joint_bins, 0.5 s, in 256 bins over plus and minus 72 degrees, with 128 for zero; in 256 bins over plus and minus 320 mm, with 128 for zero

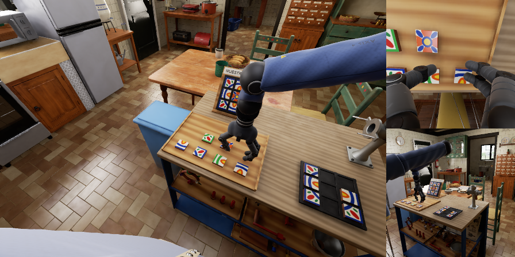R joints 108 12 -112 117 -68 8 -76, 594 60 67, 0 -3 -100, -3 -100 3, 61, tips 0 -42 169, 15 41 171, -15 42 171. Torso joints 648. Base. Camera 129 34 646, 62 33 -71, 46 -89 0

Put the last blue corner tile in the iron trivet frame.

125 105 134 116 127 130 143 102 128 128 128 128 128 128 128 128 128 128 128 128 128
